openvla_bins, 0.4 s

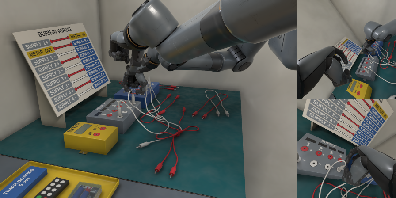R -55 -21 1019, -3 94 35, -80 -23 55, 5, tips 17 31 107, 25 61 109, 6 44 74, -13 40 66. L -60 -86 701, -20 70 69, 43 69 -58, 7, tips 17 -30 108, 25 -63 109, 6 -44 75, -13 -40 66. Base. Camera 424, 0 -94 -35

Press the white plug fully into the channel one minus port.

128 136 130 128 129 128 13 128 128 128 128 128 128 128 128 128 128 128 128 128 128 128 128 128 128 20 128 128 128 128 128 128 128 128 128 128 128 128 128 128 128
